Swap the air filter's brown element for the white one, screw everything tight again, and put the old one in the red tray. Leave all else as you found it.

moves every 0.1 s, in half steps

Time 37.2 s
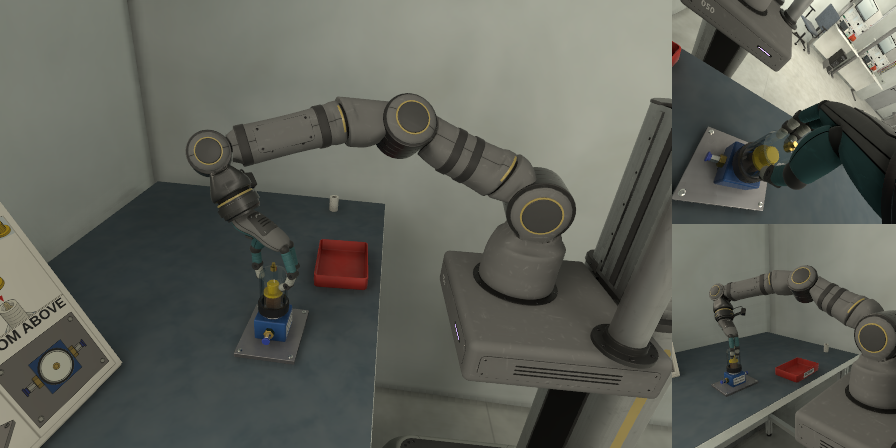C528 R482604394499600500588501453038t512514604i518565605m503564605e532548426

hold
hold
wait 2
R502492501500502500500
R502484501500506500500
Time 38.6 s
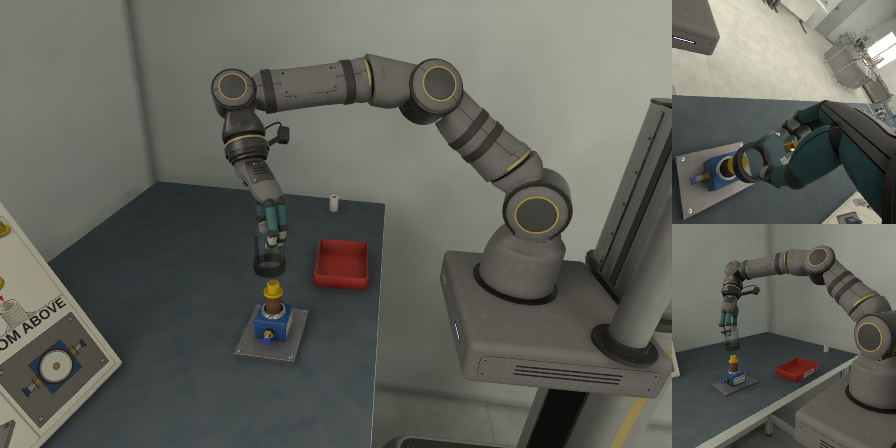C528 R480583395500600500541500409038t512514604i518565605m503564605e542534432

R430432539498614499500
R413456548499616502500
R407488551499616502500
R411520548499616502500
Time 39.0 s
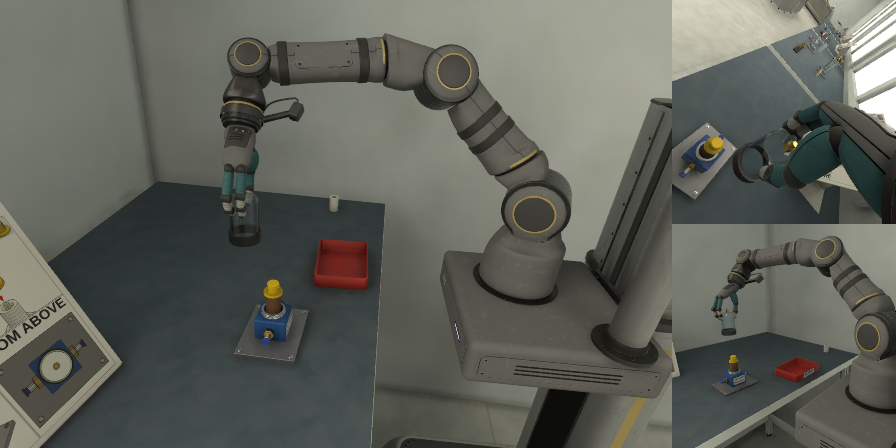C528 R468574401500600500481500402038t513514604i518565605m503564605e547529434

R426554541499616502500
R443584532500616500500
R462608522500616500500
R478626515502616501500
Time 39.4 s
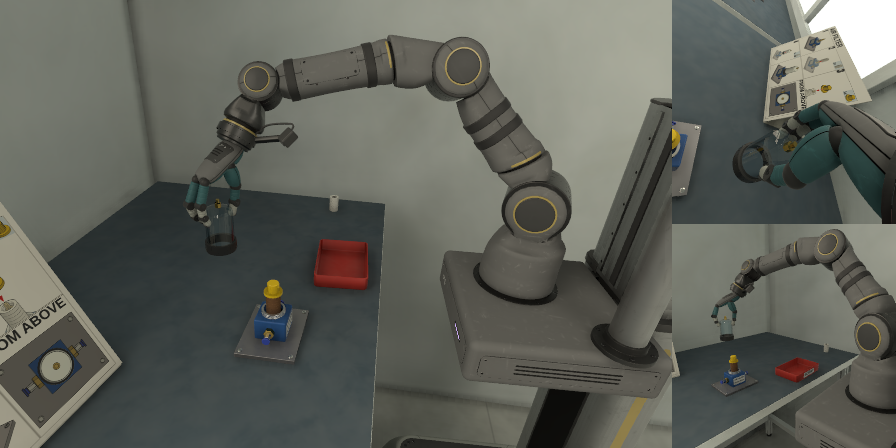C528 R457585407502600500427501432038t513514604i518565605m503564605e551525431

R487632511501610503500
R491630508502602504500
R493618505502584504500
R494604503502564504500
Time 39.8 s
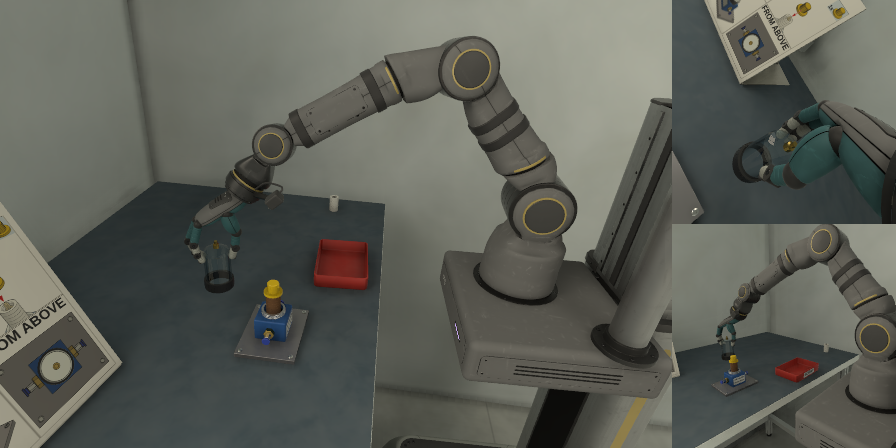C528 R455605408501600499402501482038t513514604i518565605m503564605e550524421

R496582502502540504500
R499564502502522501500
R502542501
R502524501
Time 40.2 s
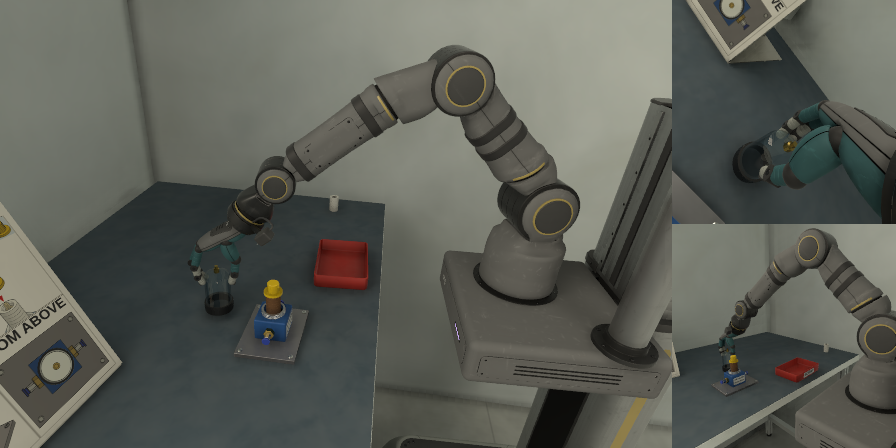C528 R455616408500600499400500500038t513514604i518565605m503564605e547527414

R502512501
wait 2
Rt503523494i499485497m501494499
Rt501508499i500495500m500498500
Rt500499500i500501500m500501500
Rt500499500i500501500m500501500
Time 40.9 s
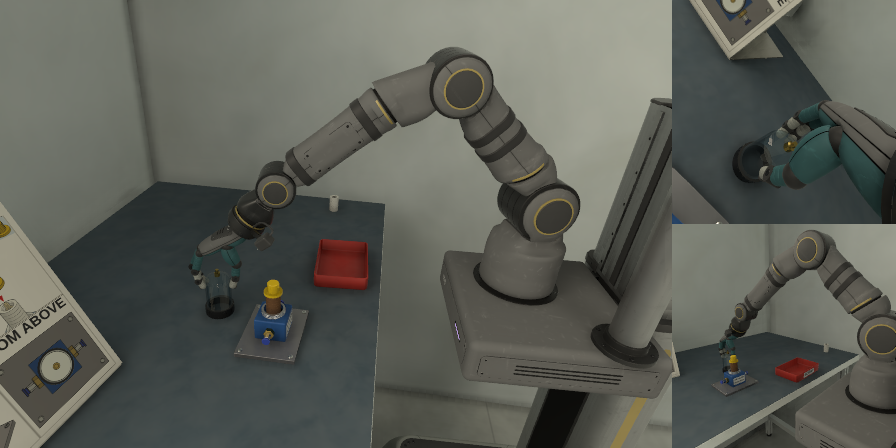C528 R455618408500600500400500500040t513513604i518566606m503565605e546528413

R500494500t500498500i500502500m500502500
R500484500t500498500i500502500m500502500
R499468502t500494500i500505500m500506500
R499450502500502500500t500503500i499497500m500497500
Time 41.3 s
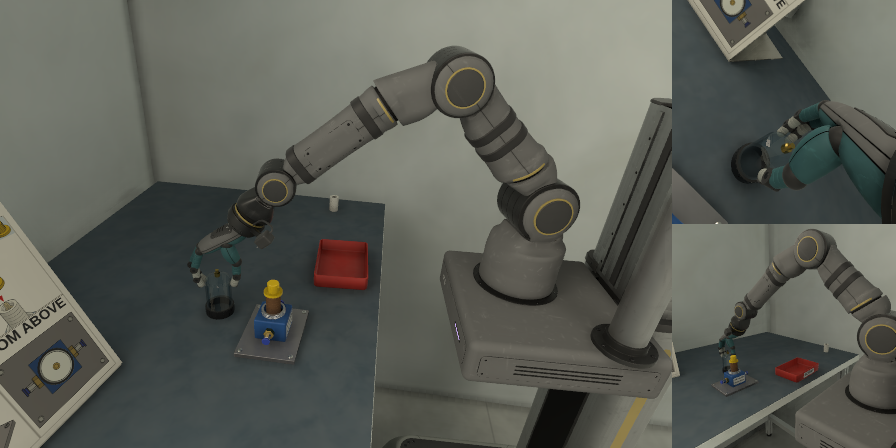C528 R455616408500600500400500500045t512510604i518569605m503568605e547527413

R502434501500512500500t501508500m500497500
R505422498500524500500t501520497i499487498m501492499
R511418497500544500500t500503500i500497500m500498500
R516418493500564500500t500506499i500494499m500496500
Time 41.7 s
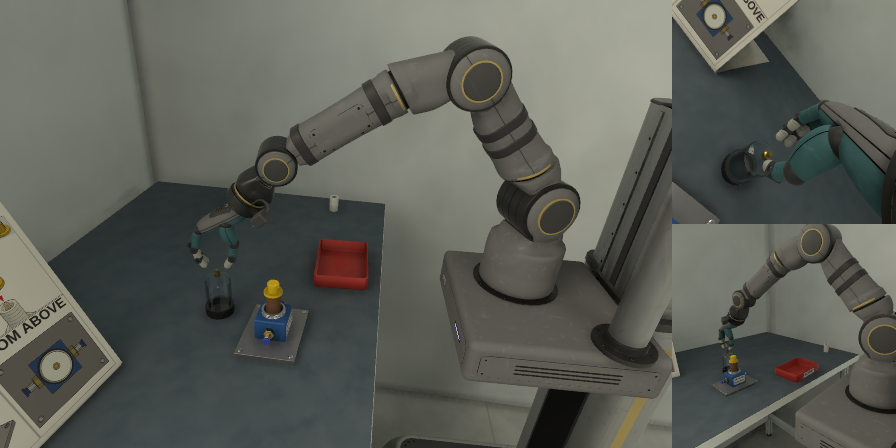C528 R456606408500600500401500511027t513522603i517560605m504563605e552524409

R526426487500584500500t500493501i500503501m500501501
R535436483502602501500
R546450475502612501500
R556466470503616502500
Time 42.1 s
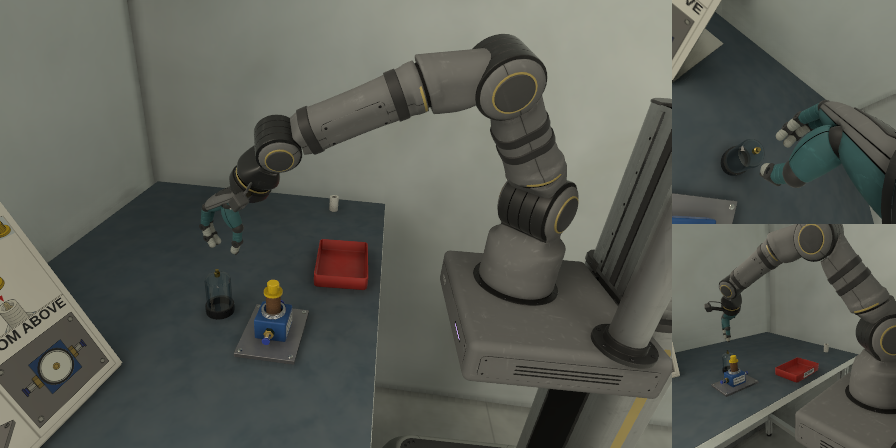C528 R460596405501600498417502556034t513516604i517563605m504563606e558523396

R565478466503618502500e510538416
R572490462504618500500
R573500461503618499500
R572510462503616499500
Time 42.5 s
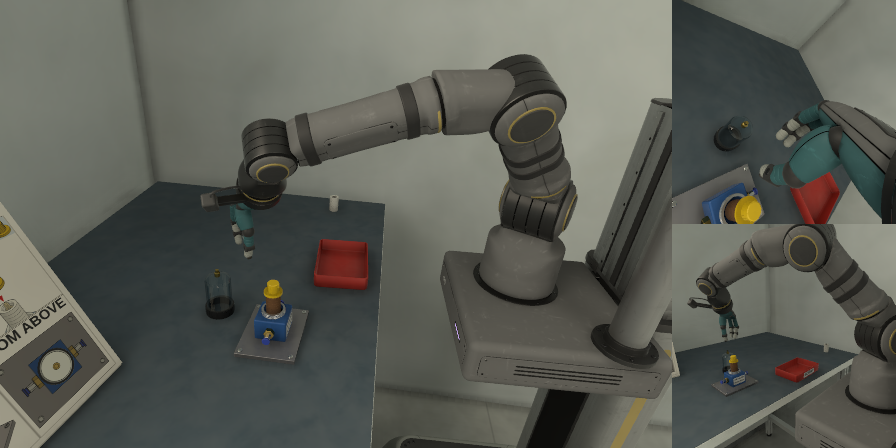C528 R469593401500600499458501591035t513515604i517563606m504564606e559529384

R564518467501608498500
R554522473501594498500
R539522480501574498500
R526522487501554498500
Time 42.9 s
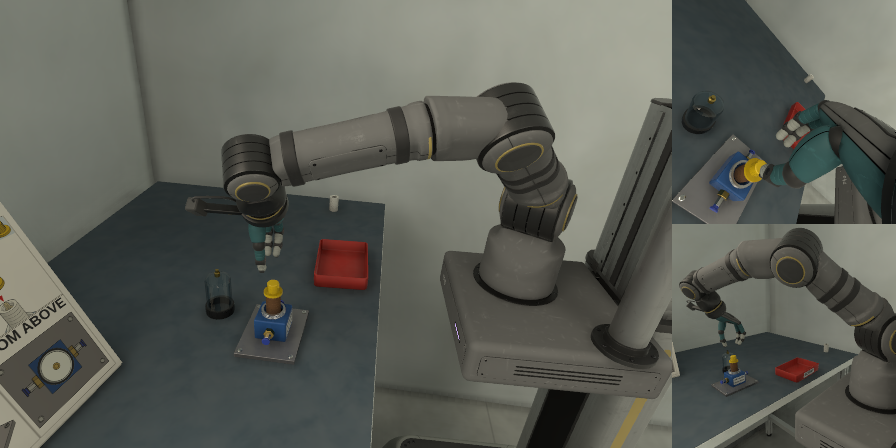C528 R479595395499600500513501599035t513515604i517563606m504564606e555536379

hold
R507508499499516497500
R503504502
hold
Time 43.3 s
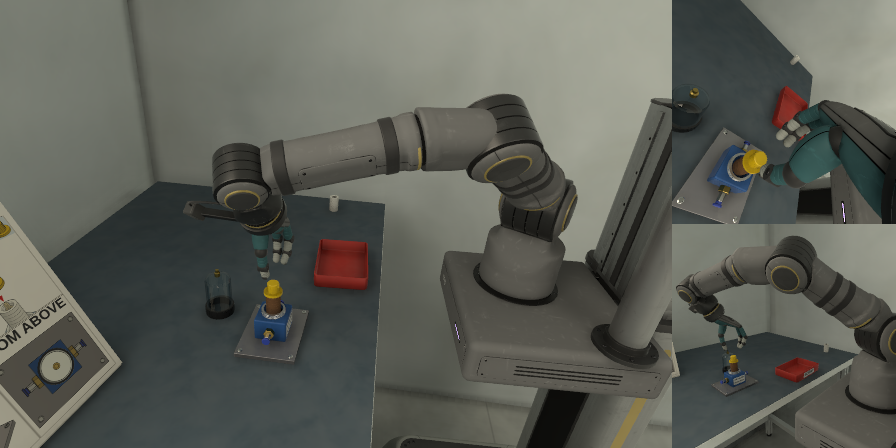C528 R481598394500600500531500595035t513515604i517563606m504564606e553539379

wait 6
R498500503
hold
hold
hold
